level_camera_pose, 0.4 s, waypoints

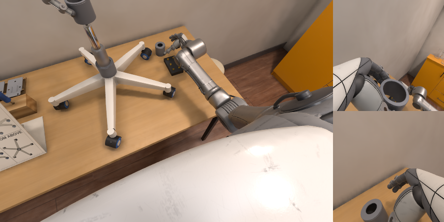R 13 621 743, -73 62 29, 36 0 93, 100, tips 9 -7 134, 25 109 135, 7 110 135, -11 44 71. L -261 268 496, 78 61 -13, -17 0 -99, 59, tips 12 -13 134, 25 -89 136, 7 -88 135, -11 -83 132. Base. Camera 697, 0 88 47, 100 0 0
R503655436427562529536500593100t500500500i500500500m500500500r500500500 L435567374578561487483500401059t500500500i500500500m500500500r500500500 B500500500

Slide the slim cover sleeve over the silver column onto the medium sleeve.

R501657437427562529536500593092t501505500i500494500m500495500r500500499 L434571374577562487483499401044t498478497i499514498m500507499
